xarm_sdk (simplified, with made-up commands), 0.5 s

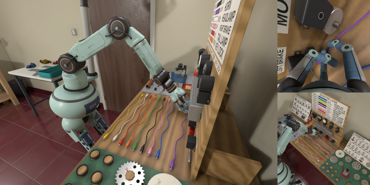R 690 120 852, 73 -5 -68, -68 6 -73, 29, tips 0 29 103, 17 9 147, -16 10 147. Base. Camera 658 -554 1305, -35 80 -48, 92 38 -4
arm.set_servo_cartesian([690.2, 120.1, 852.4, -132.8, 0.4, -94.2])
arm.set_gripper_position(173)
arm.move_thumb(0.0, 28.8, 102.7)
arm.move_index(17.0, 9.4, 146.5)
arm.move_middle(-16.5, 9.7, 146.7)
base.move(0.0, 0.0, 0.0)

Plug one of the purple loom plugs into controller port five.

arm.set_servo_cartesian([703.9, 117.8, 833.9, -132.8, 0.5, -94.2])
arm.set_gripper_position(170)
arm.move_thumb(0.0, 28.3, 102.1)
arm.move_index(17.5, 10.0, 147.3)
base.move(0.0, -0.1, 0.0)
